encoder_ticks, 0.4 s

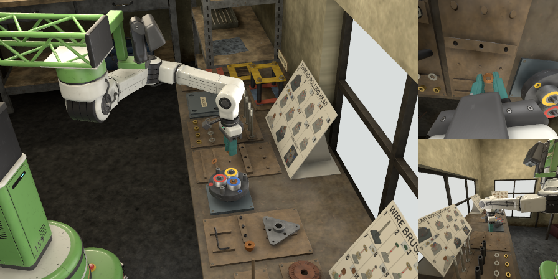R joints -85 80 98 95 -78 -83 -47, 716 264 885, 1 1 -100, 57 -82 0, 23. Torso joints 429. Base. Camera 944 -1155 1962, -17 80 -58, 98 18 -5
1086,2954,3166,3134,1157,1109,1513,23,429,0,0,2048

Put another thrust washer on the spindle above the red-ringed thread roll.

1145,2978,3140,3270,1137,1062,1327,0,428,0,0,2048
